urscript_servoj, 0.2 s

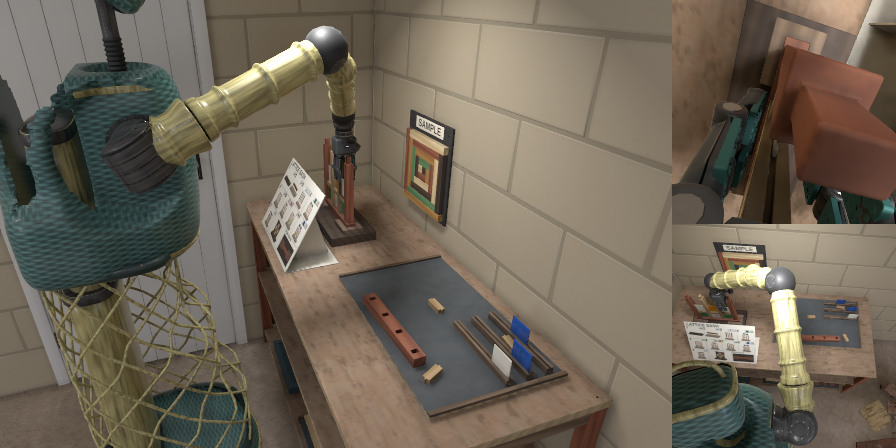R joints 115 -7 49 82 -52 -55 158, 736 227 1042, 0 0 -100, -100 3 0, 40. Torso joints 789. Base. Camera 125 -1334 1670, 31 84 -44, 94 -35 -2
servoj([2.0025, -0.1144, 0.8469, 1.4264, -0.9147, -0.9600, 2.7649])
rq_move(164)
set_torso([0.789])
set_base([0.000, 0.000, 0.0000])

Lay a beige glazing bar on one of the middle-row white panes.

servoj([2.0347, -0.0948, 0.8817, 1.4329, -0.9067, -1.0029, 2.7622])
set_base([0.000, 0.000, -0.0002])
